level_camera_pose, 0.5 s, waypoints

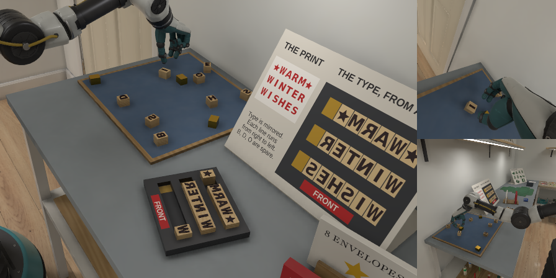R -79 555 1114, 0 100 0, 50 0 87, 29, tips 15 25 124, 23 68 125, 6 69 125, -10 40 66, -21 40 59. Base. Camera 635, 4 60 80, 100 -6 0
R480639528500600500550500587029t500500500i500500500m500500500r500500500l500500500 B500500500

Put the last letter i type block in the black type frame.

R477650530500600500550500587028t499499500
